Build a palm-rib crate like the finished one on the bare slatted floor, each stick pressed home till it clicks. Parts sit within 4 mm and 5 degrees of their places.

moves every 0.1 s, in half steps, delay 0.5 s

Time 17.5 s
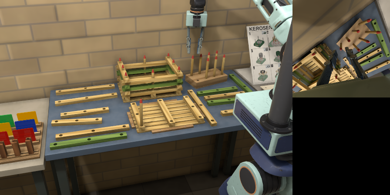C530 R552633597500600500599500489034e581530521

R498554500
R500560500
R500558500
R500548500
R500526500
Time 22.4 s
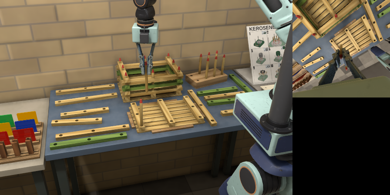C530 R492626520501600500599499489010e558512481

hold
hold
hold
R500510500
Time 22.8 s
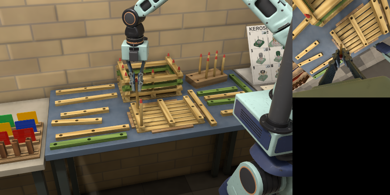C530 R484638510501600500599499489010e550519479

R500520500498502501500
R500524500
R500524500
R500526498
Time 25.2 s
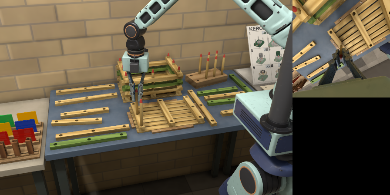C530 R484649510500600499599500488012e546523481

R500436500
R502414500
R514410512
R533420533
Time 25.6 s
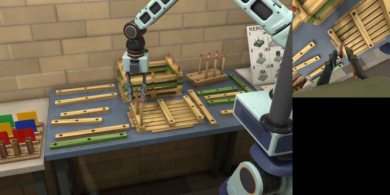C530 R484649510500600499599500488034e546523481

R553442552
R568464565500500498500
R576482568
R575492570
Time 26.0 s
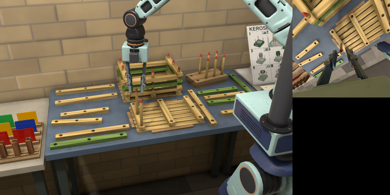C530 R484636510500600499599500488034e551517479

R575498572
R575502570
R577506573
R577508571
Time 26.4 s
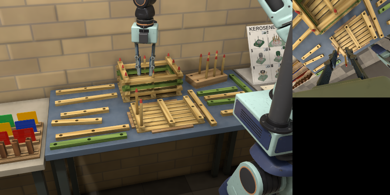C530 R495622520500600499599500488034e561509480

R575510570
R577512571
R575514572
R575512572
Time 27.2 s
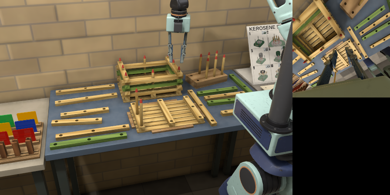C530 R529624551500600499599500488034e575507493

R574514568502500499500
R574516568
R565518562
R548518545
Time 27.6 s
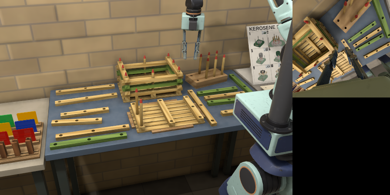C530 R546626567500600499599500488034e580510501

R529512526
R510506509
R501500502
hold
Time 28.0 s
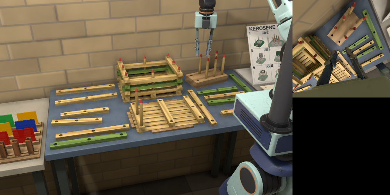C530 R562630582500600499599500488034e586516510

hold
hold
R500518500
R500538500
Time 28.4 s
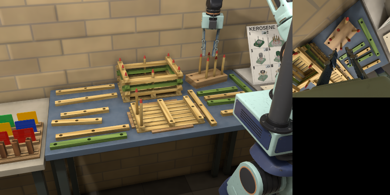C530 R570633589500600500599500488034e589519515

R498554501
R498560500
R500556500
R500544500500498500500
R500526500
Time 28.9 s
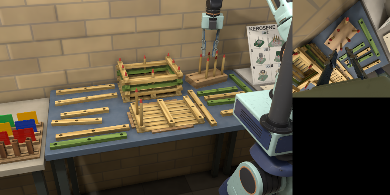C530 R570634589500600500599500488034e589520515

hold
hold
hold
R500500500500500500466
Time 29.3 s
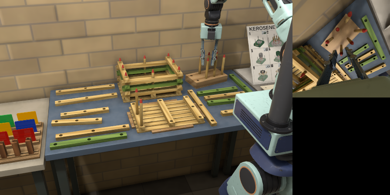C530 R569646589500600500599500488034e587525519

hold
hold
hold
hold
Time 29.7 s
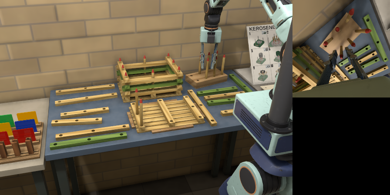C530 R569649589500600500599500489034e587527521

hold
hold
hold
R500480500
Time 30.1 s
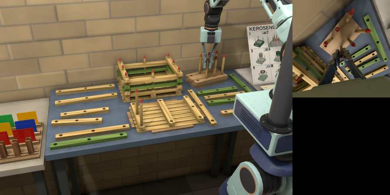C530 R569649589500600500599500489011e587527521

R500460500
R500444500
R500434500
R500416500
R495400497
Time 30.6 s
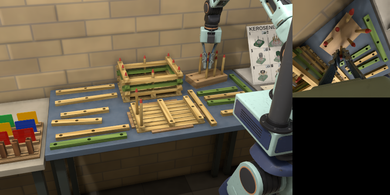C530 R569649589500600500599499489011e587527521

R479398484
R458410471
R436430459
R422450449
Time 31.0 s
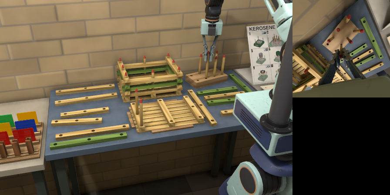C530 R569638589500600500599500489011e588522517

R413470443
R408482440
R408492440
R410498440
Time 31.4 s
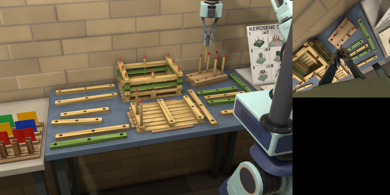C530 R564617586500600500599500489011e588513508

R408504440
R408506440500502502500
R408510440
R410514440
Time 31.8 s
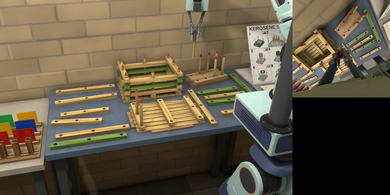C530 R546609574501600500599499489011e582509500

R410518440
R410522440
R411528443
R415534444
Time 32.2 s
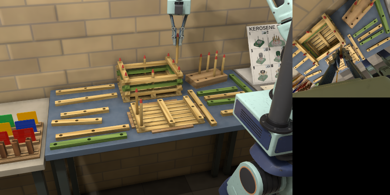C530 R526609560501600500599499488011e575509495

R417544446498500501500
R422556449
R435572457
R449580466
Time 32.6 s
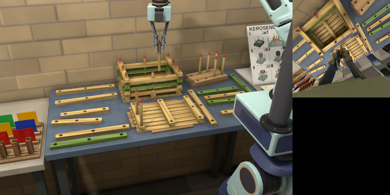C530 R505613547501600500599499488011e565512491

R468572480
R487556493
R498530500
R500510500
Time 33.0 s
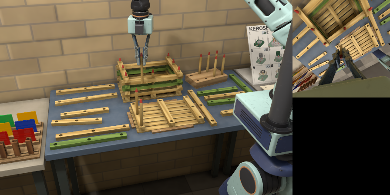C530 R487623535501600498599499488011e554521490

hold
hold
hold
R500506498502498500500
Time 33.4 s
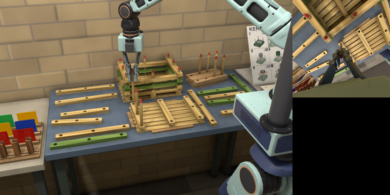C530 R479638530501600499599499488011e546529490

R500514498
R500520498502500500500
R500520500
R500520500
R500520500
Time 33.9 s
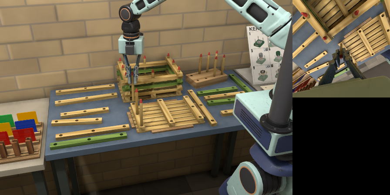C530 R479640530500600499599500488011e546530490

R500522500
R500522500
R502526500
R502524500
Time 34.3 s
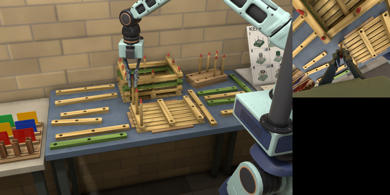C530 R479644530500600500599500489011e545530490

R502524499
hold
R500510500
R500506500
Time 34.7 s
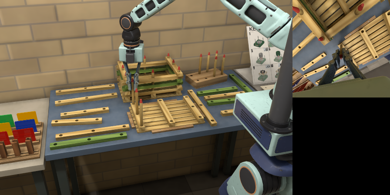C530 R479647530500600500599500489011e544532491

R500504500
hold
hold
R500504500500500500523
hold
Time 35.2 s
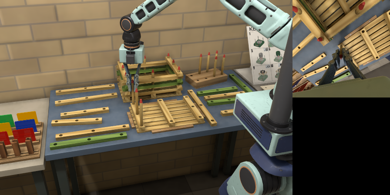C530 R479649530500600500599500488011e544533491

hold
hold
hold
hold
R500486500
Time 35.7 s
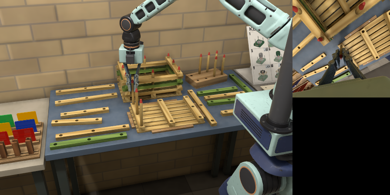C530 R479649530500600500599500489013e544533491

R500462500
R502434500
R504410501
R517404515500504500500
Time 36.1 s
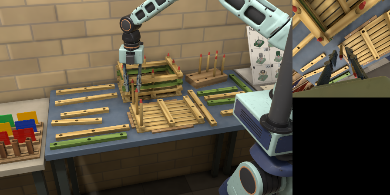C530 R479649530500600500599500489034e544533491

R541420535500514498500
R563444555499522498500
R574468566498524500500
R581484572500526500500
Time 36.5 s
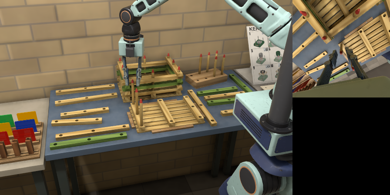C530 R479641530500600500599500489034e546529490

R583494572500528500500
R583502572500528500500
R583506572500526498500
R581508570499526498500
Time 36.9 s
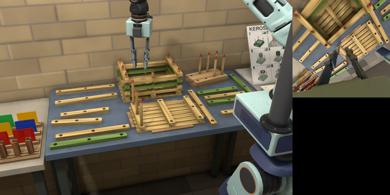C530 R489623539500600500597500477034e554520489

R581510572500528500500
R581512572500528500500
R581514570500526498500
R581514570500526498500
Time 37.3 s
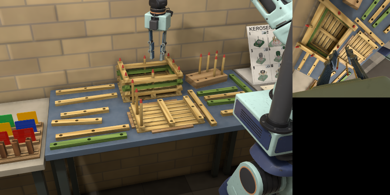C530 R508622555500600500590500457034e562517494

R581514570500526500500
R583514572500528500500
R581516570500528500500
R581518572502526500500
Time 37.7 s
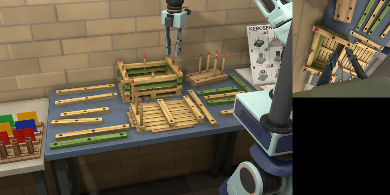C530 R526624570500600500579500439034e567518501

R579518569502526500500
R571520561500524498500
R552518546500518498500
R531514526502510500500
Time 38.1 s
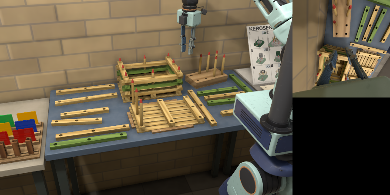C530 R544627586500600499565499424034e573522510

R514506512
hold
hold
hold
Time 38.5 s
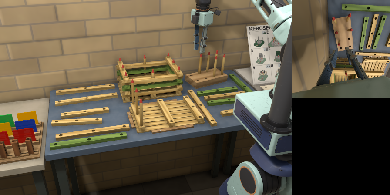C530 R560632600500600499550499413034e579530519

hold
R496518499
R494538499498500500500
R496554501
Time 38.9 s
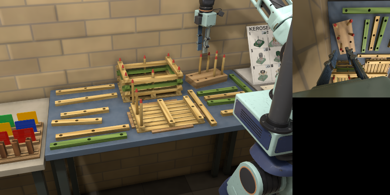C530 R563633602500600500547500412034e581532522

R500560502
R500556500
R500546500
R500524500
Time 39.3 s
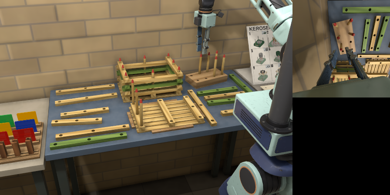C530 R563635602500600500548500412034e580533522

hold
hold
hold
hold
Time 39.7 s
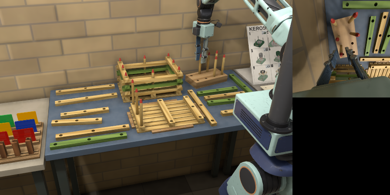C530 R562648602500600499548499412034e579539525

R500500500500500500466
hold
hold
hold
hold
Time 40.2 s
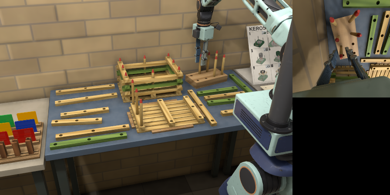C530 R563650602500600499548499412034e579540526

hold
hold
hold
R500482500
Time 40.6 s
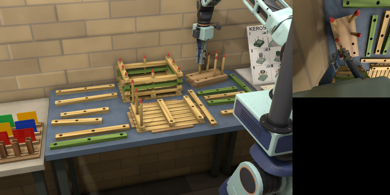C530 R562650602500600499548499412011e579540526

R500462500
R500448500
R499444498
R494438484
R486434464
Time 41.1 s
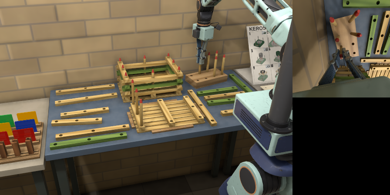C530 R563649602500600499548499412010e579540526

R475452436
R464476413
R459494401
R459498401
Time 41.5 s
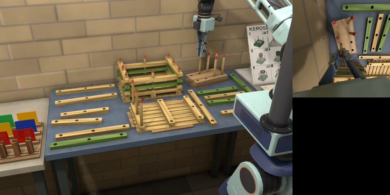C530 R562638602500600499548499412010e580535523

R460502403
R460506403
R460508403
R460508403
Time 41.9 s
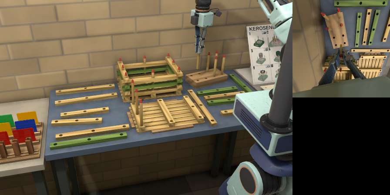C530 R556629586500600500547500412010e578522512

R461510401
R460510403
R460510403
R462510404
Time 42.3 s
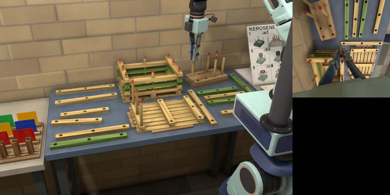C530 R547630565500600500547500412010e575511499

R462512404
R460512403
R458512403
R460512403
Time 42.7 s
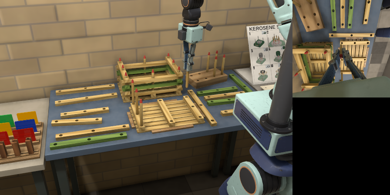C530 R538632543500600500547500412010e573505487

R462516404
R463516408
R471516427
R480516450
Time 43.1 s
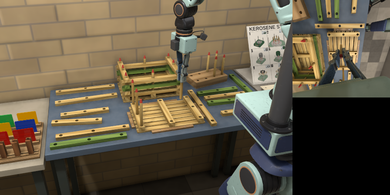C530 R530634522501600500547499412010e571502477

R490510475
hold
hold
hold
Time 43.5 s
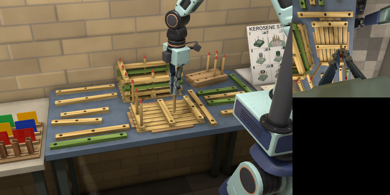C530 R521638501501600500547499412010e568501468

hold
R500508500503498503500
R502518500505498505500
R502524499503500505500
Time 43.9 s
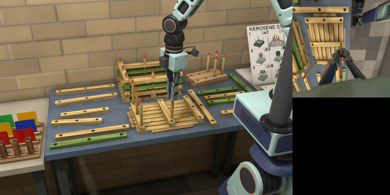C530 R520640497501600499547499412010e566502466

R502524500
R502524500
R500524500
R500526500
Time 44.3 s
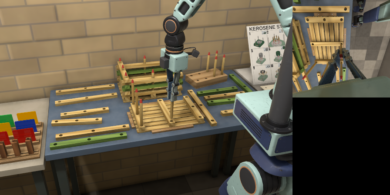C530 R519641497499600501548501412010e566502466

R500526500
R500520500
hold
R500508502
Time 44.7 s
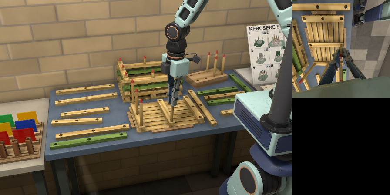C530 R520646497498600501548502412010e563504467

R500504502
hold
hold
hold
R500502502502500500523
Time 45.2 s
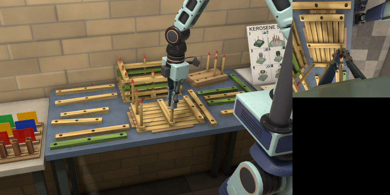C530 R520648497498600501548502412010e561505468

hold
R500502500
R500500498500500500500
hold
R500500500
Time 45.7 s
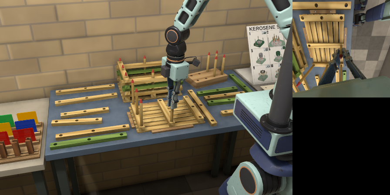C530 R520648497498600501548502412010e561505468

R500488500
R500464500
R500436500
R500412502
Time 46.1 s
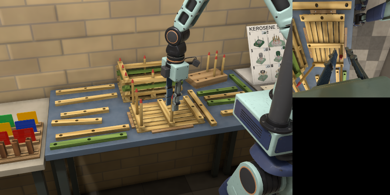C530 R520649497498600502548503412034e561505468

R506404510500498498500
R516414527500494498500
R531438551500486500500
R546466573499480498500
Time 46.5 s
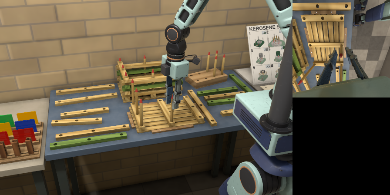C530 R520645497498600502548502412034e563503467

R555488586499476498500
R555498592500474498500
R556504590500476498500
R556506590500476498500
